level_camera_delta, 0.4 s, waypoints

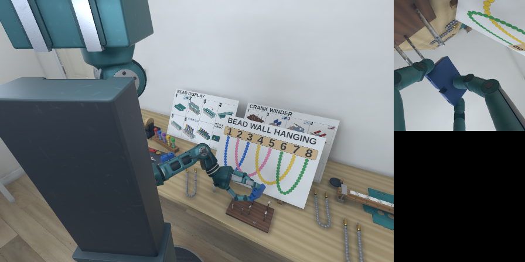R 200 606 513, 94 16 -29, 26 -90 35, 49, tips 0 -51 152, -1 -1 147, -40 23 152. Base. Camera 738, -2 56 83, 100 3 0

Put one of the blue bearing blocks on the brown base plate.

R510500490453475527485t500508499i500500500m509495498 B500500500
